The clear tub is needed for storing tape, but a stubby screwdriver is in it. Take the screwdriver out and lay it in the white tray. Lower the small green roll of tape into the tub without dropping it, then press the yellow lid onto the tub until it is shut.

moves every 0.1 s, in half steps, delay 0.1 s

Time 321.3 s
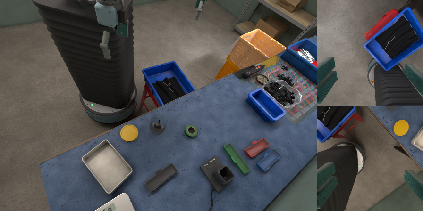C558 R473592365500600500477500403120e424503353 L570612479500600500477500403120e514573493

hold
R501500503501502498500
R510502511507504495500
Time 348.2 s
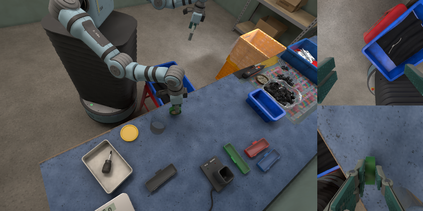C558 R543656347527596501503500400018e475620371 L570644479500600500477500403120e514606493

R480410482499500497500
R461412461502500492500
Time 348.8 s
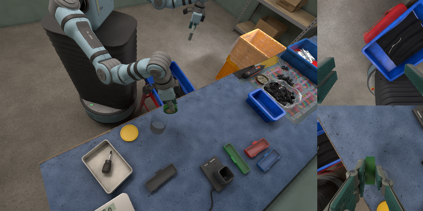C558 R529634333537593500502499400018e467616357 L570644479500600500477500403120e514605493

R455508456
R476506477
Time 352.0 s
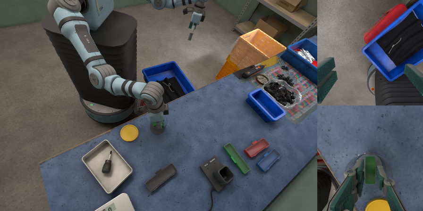C558 R521657325524597500503500400024e459622354 L570644479500600500477500403120e514606493

R486434498503506490540
R453450486503528495540
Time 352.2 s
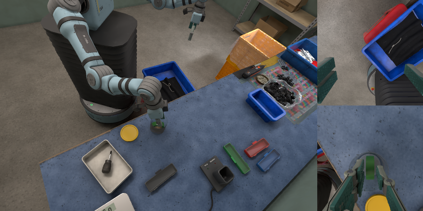C558 R520650325528596500502499400024e457621353 L570644479500600500477500403120e514606493

R416474477504550502540
R392512470504560506540
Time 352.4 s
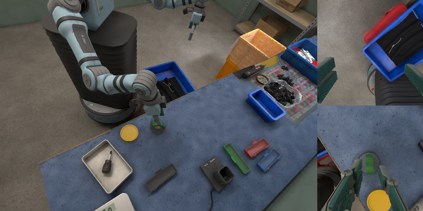C558 R516644324530595498494499400039e453620349 L570644479500600500477500403120e514606493

R392544470505560509540
R404572474506560510530
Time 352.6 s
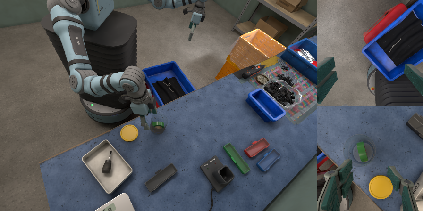C558 R505645321528596491472500404078e441621344 L570644479500600500477500403120e514605493

R423584481505556507500
R446574487504544506500
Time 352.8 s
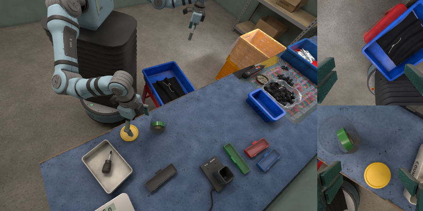C558 R495652318523596487451500413108e428620341 L570644479500600500477500403120e514605493

R470552494504530506500
R486530498503516504500
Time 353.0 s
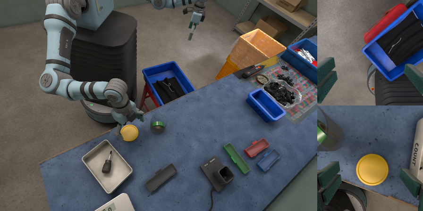C558 R489661317519597485437500423108e422620341 L570644479500600500477500403120e514606493

hold
hold
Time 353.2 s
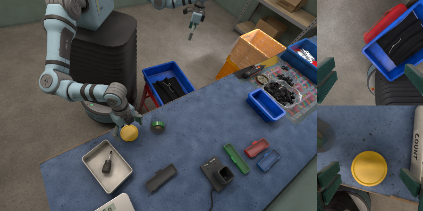C558 R487664317517597485431501427108e421621341 L570644479500600500477500403120e514606493

hold
hold
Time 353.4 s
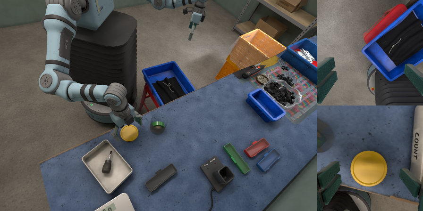C558 R487664317517597485431500427108e421621341 L570644479500600500477500403120e514606493

R502516501
R504534502
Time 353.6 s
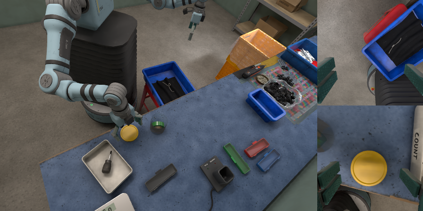C558 R487665317517597485431500427108e421621341 L570644479500600500477500403120e514606493

R504536502
R501526503
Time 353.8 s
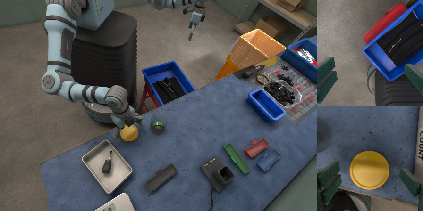C558 R488669317517598485431501427108e421623343 L570644479500600500477500403120e514606493

R499512502
hold
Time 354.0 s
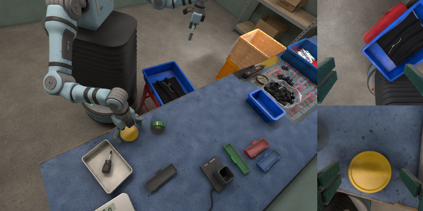C558 R488671317516598485431500427108e422625344 L570644479500600500477500403120e514606493

R500500500
hold
R500500500499502502463
